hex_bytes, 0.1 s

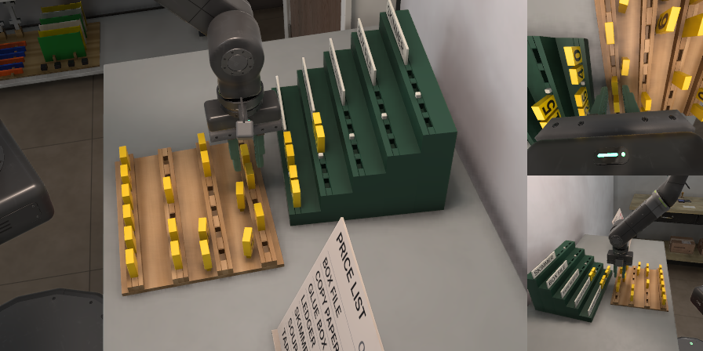R -78 826 835, 0 100 0, -98 0 -18, 26. Base. Camera 901, -5 72 69, 100 6 0

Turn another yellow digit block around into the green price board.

7FC80081F800800800C3D800800800
